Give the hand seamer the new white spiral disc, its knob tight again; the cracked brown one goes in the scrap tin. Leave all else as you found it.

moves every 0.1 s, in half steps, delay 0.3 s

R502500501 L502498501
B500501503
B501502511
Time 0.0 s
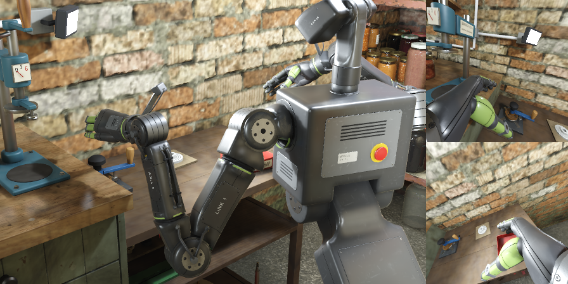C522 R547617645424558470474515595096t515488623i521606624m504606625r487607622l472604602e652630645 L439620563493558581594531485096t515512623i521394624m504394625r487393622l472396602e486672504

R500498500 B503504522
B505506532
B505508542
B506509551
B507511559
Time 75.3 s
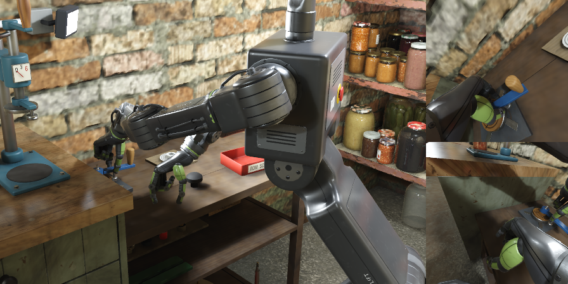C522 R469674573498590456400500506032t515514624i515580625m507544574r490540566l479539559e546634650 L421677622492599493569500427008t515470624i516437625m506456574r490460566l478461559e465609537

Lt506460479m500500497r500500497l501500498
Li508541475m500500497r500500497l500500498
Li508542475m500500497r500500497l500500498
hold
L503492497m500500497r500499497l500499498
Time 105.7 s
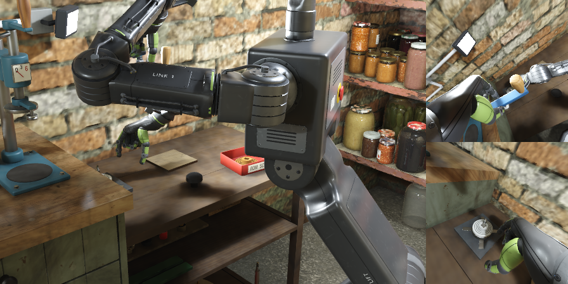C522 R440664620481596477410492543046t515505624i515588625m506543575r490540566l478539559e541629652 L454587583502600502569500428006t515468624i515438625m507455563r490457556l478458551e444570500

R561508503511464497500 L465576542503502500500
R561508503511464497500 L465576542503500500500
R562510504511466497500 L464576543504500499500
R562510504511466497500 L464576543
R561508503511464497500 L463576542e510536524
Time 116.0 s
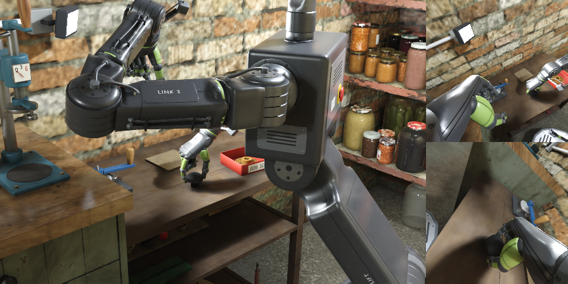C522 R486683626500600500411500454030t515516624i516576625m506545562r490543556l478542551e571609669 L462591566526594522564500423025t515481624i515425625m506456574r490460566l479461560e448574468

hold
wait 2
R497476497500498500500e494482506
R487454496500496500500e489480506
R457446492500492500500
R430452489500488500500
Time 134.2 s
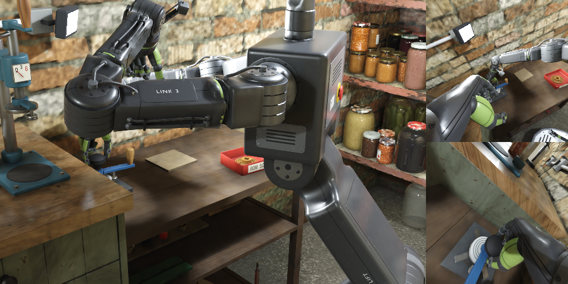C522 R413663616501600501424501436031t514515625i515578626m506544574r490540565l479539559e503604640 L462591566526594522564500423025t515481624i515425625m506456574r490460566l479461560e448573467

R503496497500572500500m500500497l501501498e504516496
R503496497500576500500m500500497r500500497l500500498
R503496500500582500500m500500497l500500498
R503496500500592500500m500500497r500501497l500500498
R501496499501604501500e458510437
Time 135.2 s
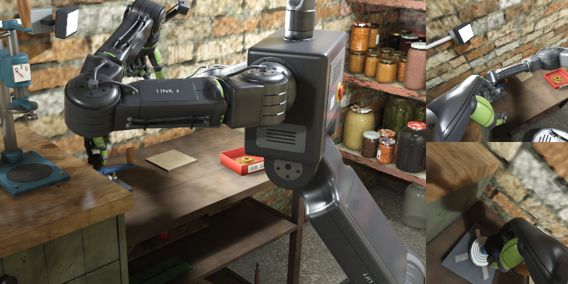C522 R413663616500600499438500578029t515516624i514577625m506544564r490541558l479540552e501610633 L462591566526594522564500423025t515481624i515425625m506456574r490460566l479461560e448573467

hold
Rt502518497i503480496
Rt500508499i501491499
Rt499500500i500501500l500499501
Rt499497500i499502500
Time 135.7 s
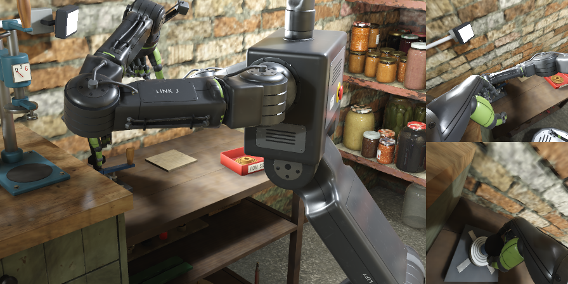C522 R413663616500600500459500591030t515516624i515577625m506545562r490542556l478542551e495609623 L462591566526594522564500423025t515481624i515425625m506456574r490460566l479461560e448573467

R503496500500498500500t500495500i500504500
R501496501500466500500t500494500i500504500m500499504r500499502l501499502e515498534
R501498501500422500500t500497500i501503500m500499506r500498506l501499504
R504500504500396500500i501501500m500500506l501499503
R506500503497390500500m500500506l500499505e550494584
R504498501497398500500i500499500m500500505r500500502
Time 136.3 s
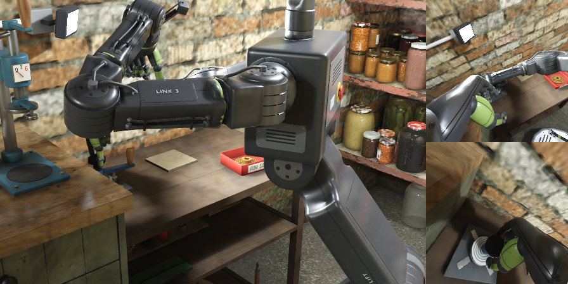C522 R413663615501600500443500582038t515511624i514583626m506544565r490542557l478540553e496609625 L462591565526594522564500423025t515481624i515425625m506456574r490460566l479461560e448573467

R503496500499408501500m500499504r500500502l500500503e524478545
R503496500499416501500m500500503r500500502
R501496501499422501500r500500502l501500501
R500498503499428501500r500500502
R500496503499430501500
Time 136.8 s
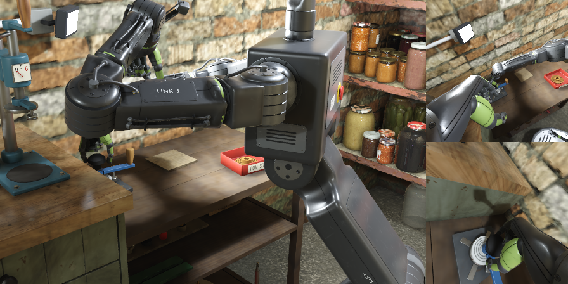C522 R413663615501600500400501504038t514511624i515583626m506543573r490540563l478539559e507607644 L462591566526594522564500423025t515481624i515425625m506456574r490460566l479461560e448573467

R501496501500430500500
R501498501500428500500
R501498499501426501500t500503500i500497500
R503498497500448503500t500512500i500488500
hold
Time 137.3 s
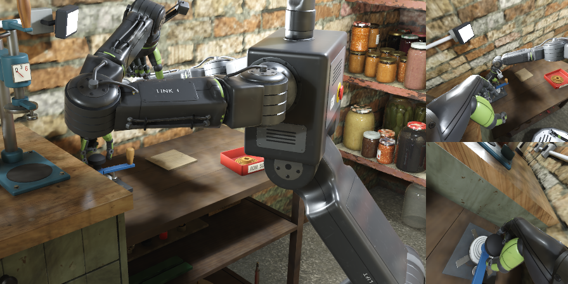C522 R413663616501600500420501440038t514511624i515583626m506544574r490540565l479539559e506605643 L462591566526594522564500423025t515481624i515425625m506456574r490460566l479461560e448573467

R504498501500520500500t501500500i500496500
R504498501501554499500t501507499i502492498m500500498r500500499l500500499
R504498501500570500500t502516498i502485497m500500497r500500497l500500497e539500554
R504498501500570500500t502520497i502480496m500500497l501500497
R504498499500570500500m500500497r500500497e524510521
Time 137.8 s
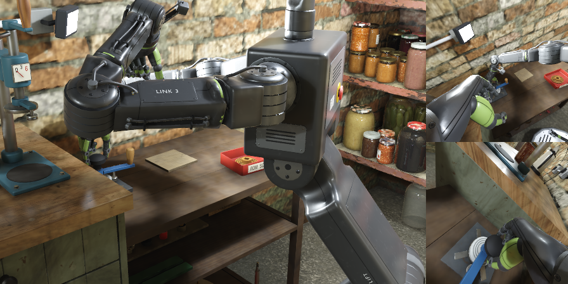C522 R413663616501600500431500427032t514514625i515578626m506544574r490540565l479539559e500604636 L462591566526594522564500423025t515481624i515425625m506456574r490460566l479461560e448573467

R504498499501570501500t502520496i502478495m500500497r500500497l501501497
R504498499501574501500t503520496m500500497
R503498497500580500500i502478496m500500497r499500497l500500498
R501498499500586500500m500500497r499500497l500500498
R501498499501596501500
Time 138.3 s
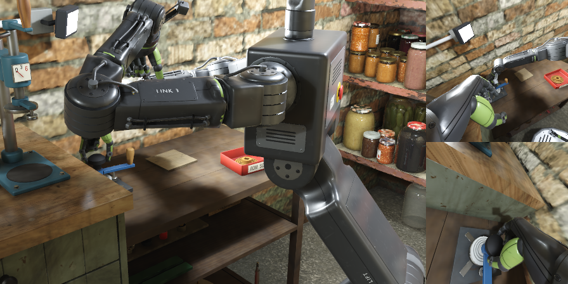C522 R413663616501600500401501484029t514517624i515578625m506544569r491540561l479539555e508606646 L462591566526594522564500423025t515481624i515425625m506456574r490460566l479461560e448573467

R501498499501606501500m500500497r500501498l500501498
R501496499501612501500
R501496499501608499500t502516498i502482497
R503496500501570499500t501506499i501493499m500500501
R503496500503522500500t500499500i500501500r500499501l500499501
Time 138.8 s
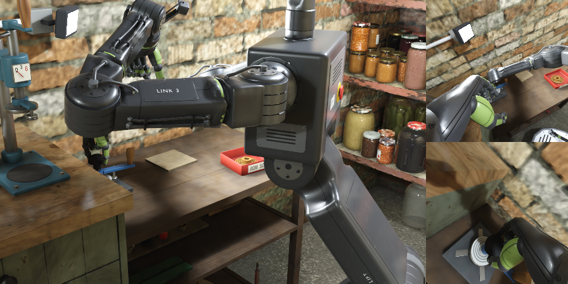C522 R413663616500600499425501566029t514517624i514578625m506544565r490540557l479540552e503610636 L462591566526594522564500423025t515481624i515425625m506456574r490460566l479461560e448573467

R503496500501464501500t500497500i500503500
R503498500500416500500t501496500i500505500m500500501e540502577
R506498503500394500500t501495500m500500504r500500502l500500503
R504496501500390500500t501497500m500500506r500501505l501500503
R503498500500398500500i501500500m500500506l501499503
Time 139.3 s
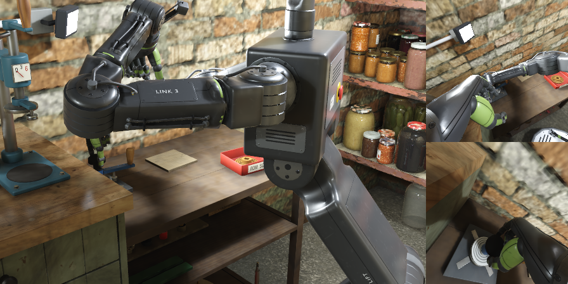C522 R413663615500600500440500580033t514514624i514580625m506544565r490540558l478539553e498611626 L462591565526594522564500423025t515481624i515425625m506456574r490460566l479461560e448573467

R501498499500406500500m500500505r500499503l501499503e521474542
R501496501500414500500r500500502
R501496504499422501500r500500502l500500502
R500496503497428500500r500500502
R500496503499428501500r500500502l500500501
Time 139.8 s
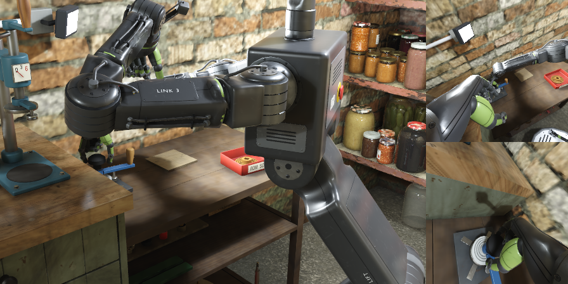C522 R413664615501600501400501499038t515511624i515583625m506544573r490540563l479538557e508608644 L462591566526594522564500423025t515481624i515425625m506456574r490460566l479461560e448573467

R500496500500426500500l500501501
R500498500500426500500
R503498497499434501500t500508500i499492500
R503498497500462503500t500512500i499488500
R503498500501496501500t500511500i500488500e494492497
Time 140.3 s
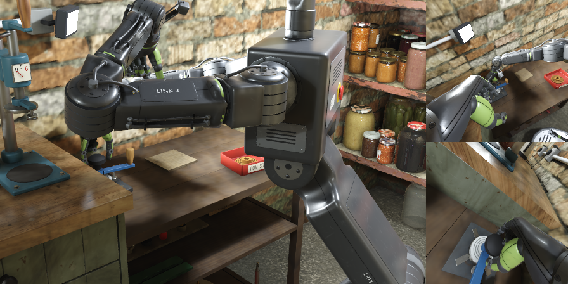C522 R413663616501600500423501436038t515510624i515583625m506544574r490540566l479539559e505606642 L462591566526594522564500423025t515481624i515425625m506456574r490460566l479461560e448573467

R503498503503534500500t500503499i501496499
R503498503500560500500t501511498i502490498m500500498r500501498l500500498
R504498501500570500500t501519497i502482496m500500497r500500497
R504498499500570500500t502519497i502480496m500500497l501500497
R504498499499570501500t502520496i502478495m500500497r500500497e520512517
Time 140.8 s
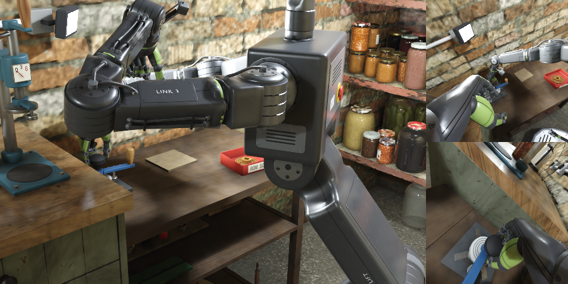C522 R413663616501600501428501431031t515515624i515578626m506544574r490540566l479539559e501604638 L462591565526594522564500423025t515481624i515425625m506456574r490460566l479461560e448573467

R504496499499572501500m500500497r500500497l501501498
R503498497500576500500m500500497l500500498
R503496497500580500500i502478496m500500497r500500497l500500498
R503496497500586500500
R501498499500598500500m500500497r499501497l500501498
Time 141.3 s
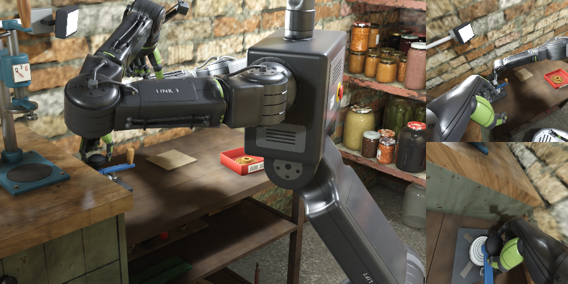C522 R413664616500600500401500490029t514517624i515578625m506544569r491540561l479540555e509606646 L462591566526594522564500423025t515481624i515425625m506456574r490460566l479461560e448573467

R501496499500608500500
R501496499500612500500m500500497l500501498
R501496499501600499500m500501498r500501498
R503496497501558499500
hold
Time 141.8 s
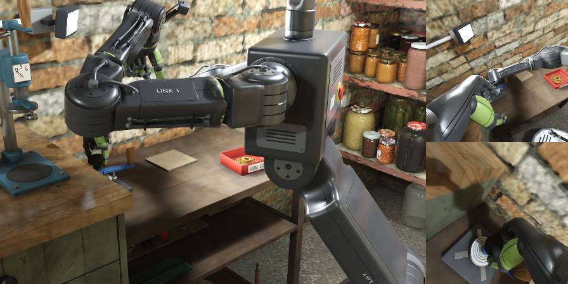C522 R413664616499600499430500571029t514516624i515577625m507544565r490541558l478541552e502610635 L462591566526594522564500423025t515481624i515425625m506456574r490460566l479461560e448573467

R504496498t504521496r500502499l500501499
R504496498499502499500
hold
hold
Rt502514498i501486498
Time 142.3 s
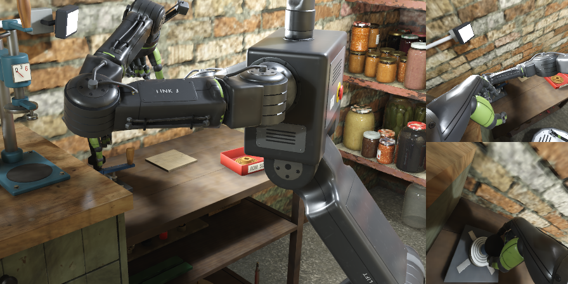C522 R413664616500600500459500591030t514516624i515577626m506545563r490543556l478542551e496610623 L462591566526594522564500423025t515481624i515425625m506456574r490460566l479461560e448573467

R501496499500498500500t500503500i500497500
Rt500498500i500501500e496492501
R503496500500492500500t500496500i500503500
R503496500500454500500t501494500i501505500m500500501r500499501l500499501
R503498500499412499500t501496500m500499505r500498504l500498504
R506500503499394499500m500500506l501497504e551498588
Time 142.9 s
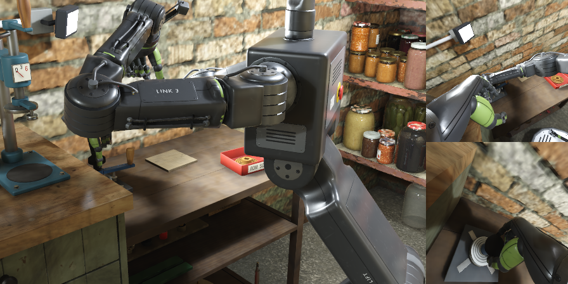C522 R413663616500600500459500591032t514515624i514579626m506545563r490543555l478542551e495609623 L462591566526594522564500423025t515481624i515425625m506456574r490460566l479461560e448573467

R506500503499392501500m500500506r500499506l501499505
R503498503499400501500i500499499m500500506l501500503
R503498503499410501500m500499505l500500502e522476541
R501496501499418501500r500500502l500500502
R500496503500424500500r500500502
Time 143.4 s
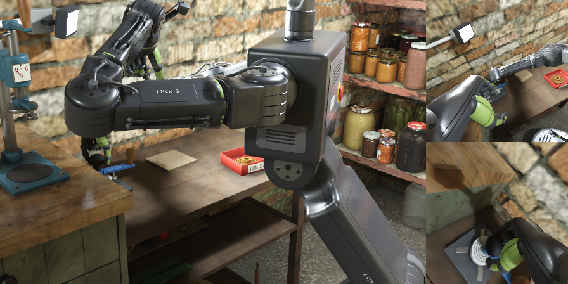C522 R413663615501600500408501540039t515510624i515584626m506545569r490541560l478539555e505609640 L462591566526594522564500423025t515481624i515425625m506456574r490460566l479461560e448574467

R500498503500430500500l500500502
R500496503499432501500r500500502
R501496501499428501500
R503498500500426500500r500499501l501500501
R503498497501432501500t500507500i500493500
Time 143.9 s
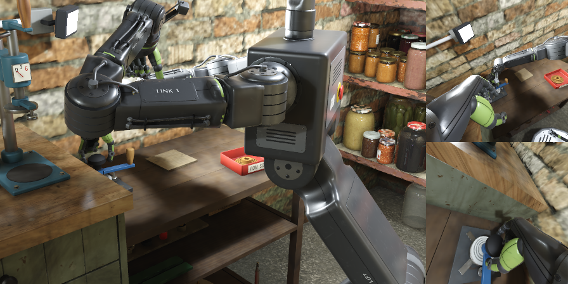C522 R413664616501600501406501466038t515510624i515582625m506544574r490541564l478539558e507605645 L462591566526594522564500423025t515481624i515425625m506456574r490460566l479461560e448573467

R503498497500458503500t500512500i500488500
R503498500500492500500t500512500i500488500
R504498501501530499500t499503500i500498500
R504498501501558501500t500510499i501490499m500500498r500500498l500500498
R506500503501570501500t501518497i502483497m500500497r500500497e542500554
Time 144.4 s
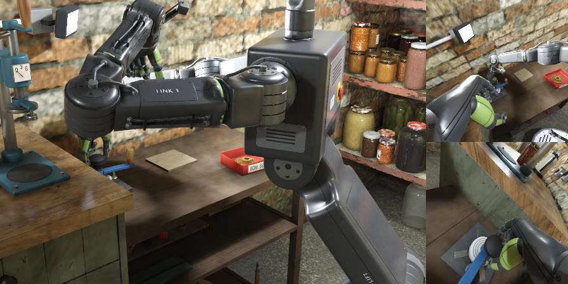C522 R413663616500600500440500420031t516514624i515577625m506544574r490540566l479539560e499604634 L462591566526594522564500423025t515481624i515425625m506456574r490460566l479461560e448573467

R506500500500570500500t502519496i502480496m500500497l501500497
R504500499497570500500t502520496i502477495m500500497r500500497e520514517
R504498499499570501500m500500497r500500497l501500497
R504498499500576500500m500500497r500500497
R501498499501582499500t503519497i503478496m500500497r500500497l500500498
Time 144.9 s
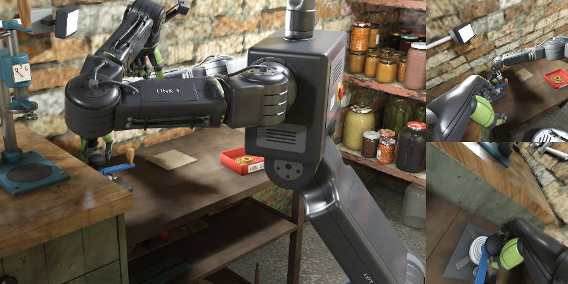C522 R413663616501600501410501457029t514517624i515578625m506544571r490540563l479539558e507604645 L462591566526594522564500423025t515481624i515425625m506456574r490460566l479461560e448573467

R501498499501590499500m500500497r500500497l500500498
R503498500500600500500
R501498499500608500500m500500497r499501498l500501498
R501498499501612499500
R503498497501600499500t502513498i501486498m500500499r500501499
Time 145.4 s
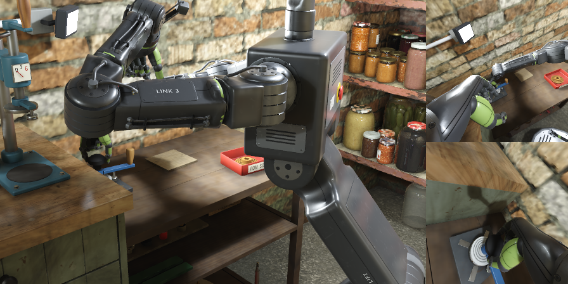C522 R413663616500600500404500528029t514517624i515577625m507544566r491540559l479539554e507608642 L462591566526594522564500423025t515481624i515425625m506456574r490460566l479461560e448573467

R504498498501558499500t500504500i500497500m500500501r500500501l500499501
R504498498501504499500t500499500i500502500m500500502r501499501
R503498500501448499500t501497500i501504500e524500548
R504498501500408500500t501494500i501505500m500500502r500500501l501500501
R506498503499392499500m500500505r500500502l501499502
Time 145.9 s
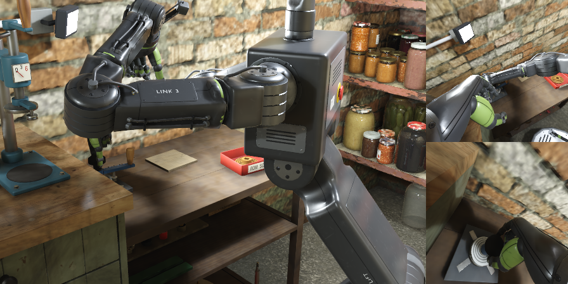C522 R413663616500600500458500591030t514516624i515578626m507544564r490540557l479540552e496610623 L462591565526594522564500423025t515481624i515425625m506456574r490460566l479461560e448573467

R504498501499392499500t501497500i500501500m500500506r499501505l501499503e542488571
R503496500500400500500m500500506l500500504
R503496500499408501500t500501500r499500503e521476539
R501498501499418501500m500500502r500500502l500500503
R500496503499424501500m500500501r500500502
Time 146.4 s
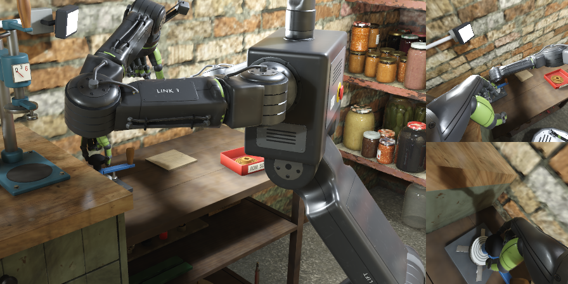C522 R413664616501600500407501536038t515510625i515583626m507543570r491540561l479539555e506610640 L462591566526594522564500423025t515481624i515425625m506456574r490460566l479461560e448573467

R499496501500428500500r500500502
R499496501500428500500
R501498501500426500500
R503498500500426500500
R503496497499442501500t500511500i500489500
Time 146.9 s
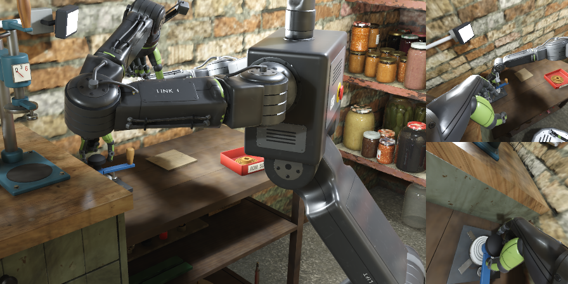C522 R413664616501600500408501461037t515511624i515583626m507543574r490540565l479539559e507606645 L462591566526594522564500423025t515481624i515425625m506456574r490460566l479461560e448573467

R503496497499470501500i500488500
R503498500501508501500t500511500i500489500e504496510
R504498501503544500500t500503499i500496499e532504547
R506498503500564500500t501512498i501489498m500500498r500501498l500501498
R504500501499572501500t502519496i502480495m500500497r500500497l501500497
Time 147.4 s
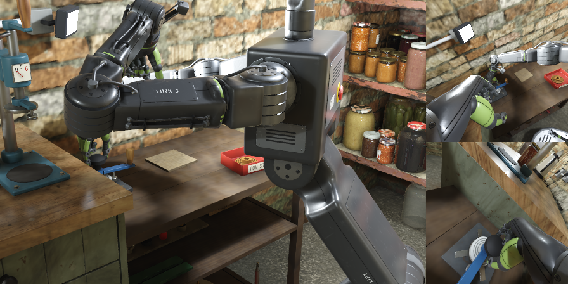C522 R413663616501600499441500419031t515515625i515578626m507543574r490540566l479539559e498604634 L462591566526594522564500423025t515481624i515425625m506456574r490460566l479461560e448573467

R504500499500572500500t502519496i503479495m500500497r500500497l501500497e526504528
R504498499500570500500t502520496i503477495m500500497r500500497l501501497e517514511
R503498497500572500500m500500497r500500497l501500497
R503498497500576500500m500500497r500500497l500500498
R503498497500580500500m500500497r500500497l500500498
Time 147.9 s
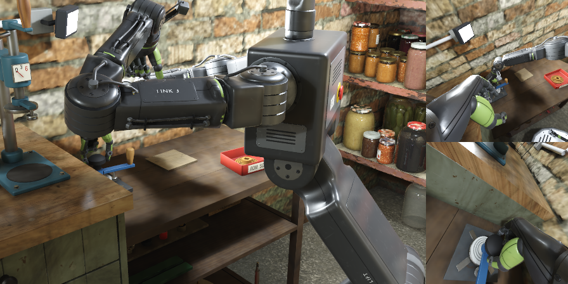C522 R413664616501600500408501462029t514517624i515578625m507544571r490540563l479539557e507605645 L462591566526594522564500423025t515481624i515425625m506456574r490460566l479461560e448573467

R503498497500590500500
R501498499500602500500m500500497r500501498l500501498
R501498499501610499500
R501496499501612499500e440496401
R503496497503588500500t503521496m500501498r499501499l500501499
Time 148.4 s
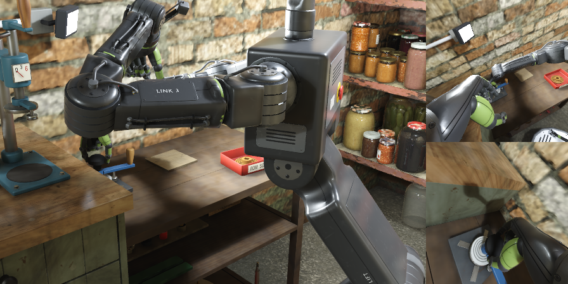C522 R413664616500600499406500534029t514517624i516578625m507544567r490540559l479540553e506608642 L462591566526594522564500423025t515481624i515425625m506456574r490460566l479461560e448573467

R503496497503544500500
hold
Rt504521496r500501499l500501499
hold
Rt502511499i500489499
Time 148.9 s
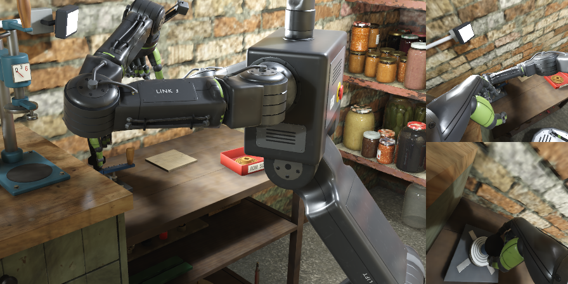C522 R413664616500600500459500591029t513516624i516577625m507544563r490542557l478541551e495609623 L462591565526594522564500423025t515481624i515425625m506456574r490460566l479461560e448573467

Rt499500500i500499500r500499501l500499501
Rt499498500i500502500
Rt500496500i501503500
R503498500500474500500t500495500i501503500
R501498501499430499500
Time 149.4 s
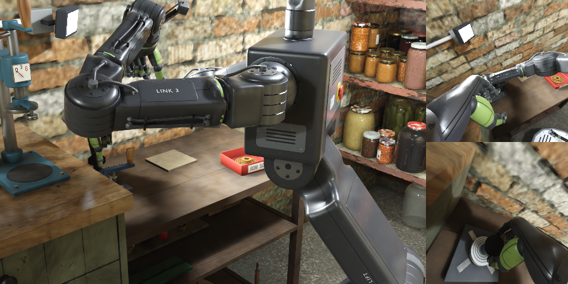C522 R413664616500600500459500591031t514516624i515578626m507545563r490542556l478542551e495609623 L462591566526594522564500423025t515481624i515425625m506456574r490460566l479461560e448573467

R504500504499400499500i500501500m500500501e550502590
R506500503500390500500t501499500m500499505r500499504l501500501
R504498501499396501500i499500500m500500506l501498506
R503498500499408501500t501500500m500500506e528478549
R503498500499414501500m500500506r500500505l500499503
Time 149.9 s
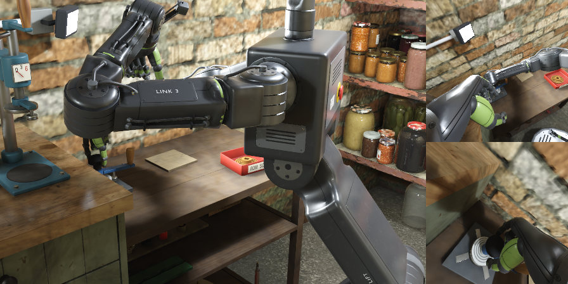C522 R413664615501600500424501565038t513511624i516582626m507545563r490541557l478541552e501609634 L462591565526594522564500423025t515481624i515425625m506456574r490460566l479461560e448573467

R501496501499422501500m500499505l500500502
R501496504499428501500t501500500
R500496503500430500500r500500502l501500502
R501496501500430500500
R500496500500428500500
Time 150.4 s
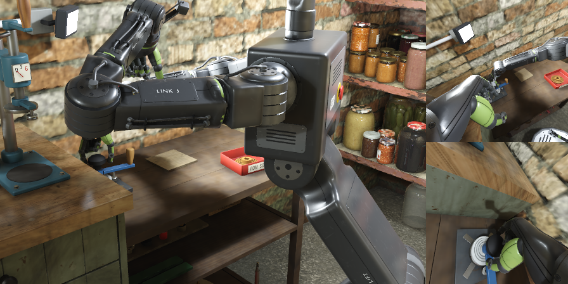C522 R413664615501600501401501484038t514510624i515582626m507544573r490540564l478539557e508605646 L462591566526594522564500423025t515481624i515425625m506456574r490460566l479461560e448573467

R500498500500426500500t500501500i500499500l500500501
R503498497499444501500t500512500i500488500
R504498496499474501500
R504498501501512501500t500511500i500493500
R503498503503546500500t500504499i501494499l500500499
